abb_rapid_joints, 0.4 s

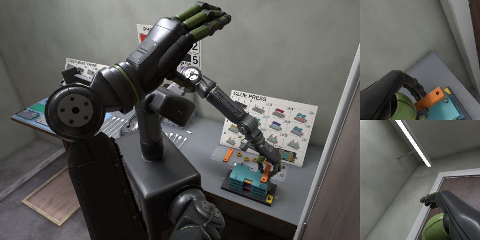R joints 51 140 51 91 -55 73 -140, 56 -200 770, 91 15 -39, 39 4 92, 96, tips 15 -12 123, 21 106 124, 4 106 125, -13 107 122, -28 104 102. L joints 115 17 -126 98 98 -25 21, 486 -32 128, 0 0 -100, -54 84 0, 18, tips 15 -29 125, 23 -62 126, 6 -62 125, -10 -43 56, -22 -42 51. Torso joints 443. Base. Camera -173 -555 920, 38 74 -55, 87 -49 -4
T_ROB_R: MoveAbsJ [51.4,139.7,51.2,91.0,-55.1,73.5,-139.9], vmax, fine, tool0;
T_ROB_R: g_MoveTo 96.0;
T_ROB_R: Set_thumb [15.0,-12.0,123.1];
T_ROB_R: Set_index [21.1,105.7,124.2];
T_ROB_R: Set_middle [4.0,106.3,125.3];
T_ROB_R: Set_ring [-12.5,106.7,121.6];
T_ROB_R: Set_little [-28.1,104.4,102.2];
T_ROB_L: MoveAbsJ [114.8,16.8,-126.3,97.9,98.4,-24.9,20.8], vmax, fine, tool0;
T_ROB_L: g_MoveTo 17.8;
T_ROB_L: Set_thumb [15.3,-29.1,124.7];
T_ROB_L: Set_index [23.5,-61.9,125.8];
T_ROB_L: Set_middle [6.2,-61.9,125.3];
T_ROB_L: Set_ring [-9.9,-42.7,55.9];
T_ROB_L: Set_little [-21.8,-41.6,50.7];
Set_torso [443.3];
Set_base [0.0,0.0,0.0];

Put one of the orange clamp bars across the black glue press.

T_ROB_R: Set_thumb [14.9,-12.0,123.1];
T_ROB_L: MoveAbsJ [114.9,17.2,-126.3,98.1,98.4,-24.9,20.7], vmax, fine, tool0;
T_ROB_L: g_MoveTo 3.1;
T_ROB_L: Set_thumb [16.3,-38.9,122.5];
T_ROB_L: Set_index [22.7,-57.1,124.5];
T_ROB_L: Set_middle [6.5,-57.5,124.3];
T_ROB_L: Set_ring [-10.1,-42.9,55.8];
T_ROB_L: Set_little [-21.4,-41.6,50.6];
